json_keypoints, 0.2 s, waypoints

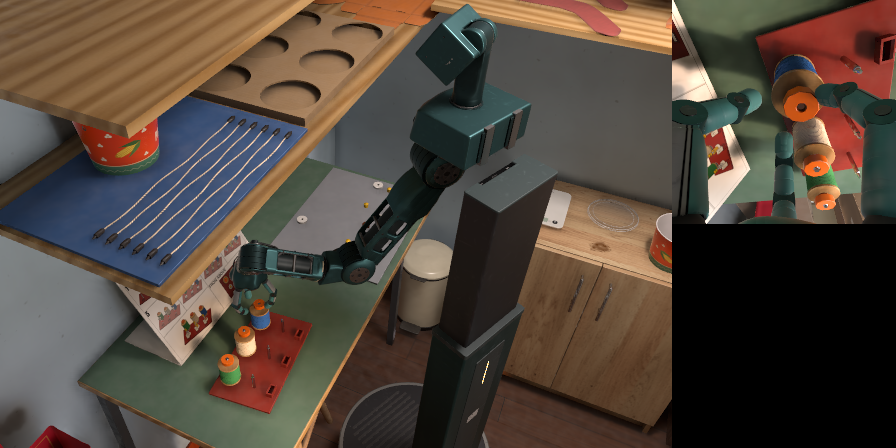R 346 373 986, 0 -1 -100, -96 27 0, 51, tips 0 -32 152, 34 20 153, -26 15 152. Base. Camera -611 915 2223, 56 -50 -66, -66 -76 1
{"arm": {"points": [345.9, 374.0, 1106.3, 379.6, 363.9, 986.2, 311.4, 382.7, 986.4], "thumb": [0.0, -31.5, 152.3], "index": [34.1, 19.7, 153.4], "middle": [-26.0, 15.0, 152.0]}, "base": [0.0, 0.0, 0.000]}

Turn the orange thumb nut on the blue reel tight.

{"arm": {"points": [319.1, 373.3, 1106.2, 351.0, 365.5, 986.2, 288.0, 382.4, 986.1], "thumb": [0.0, -32.1, 152.3], "index": [25.1, 14.7, 151.4], "middle": [-26.8, 15.1, 152.5]}, "base": [0.1, 0.0, 0.001]}
